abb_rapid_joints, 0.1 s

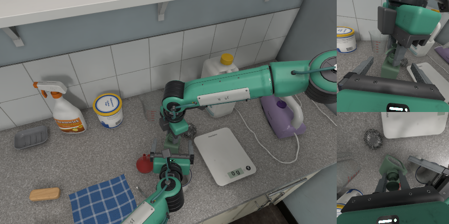R joints 97 -11 -122 57 -65 67 146, 646 137 1034, 0 0 -100, -100 -10 0, 32. L joints 44 51 -75 117 -15 -40 -100, 618 148 1033, 86 -40 -31, -42 -91 1, 110. Torso joints 783. Camera 251 330 1717, 57 -25 -78, -37 -93 3
T_ROB_R: MoveAbsJ [97.1,-11.0,-121.6,57.2,-64.9,67.1,145.6], vmax, fine, tool0;
T_ROB_R: g_MoveTo 32.3;
T_ROB_L: MoveAbsJ [44.2,51.4,-75.3,116.7,-15.4,-39.5,-99.9], vmax, fine, tool0;
T_ROB_L: g_MoveTo 109.9;
Set_torso [783.2];

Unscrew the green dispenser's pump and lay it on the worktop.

T_ROB_R: MoveAbsJ [98.9,-10.6,-120.7,58.0,-64.3,68.3,145.8], vmax, fine, tool0;
T_ROB_R: g_MoveTo 0.0;
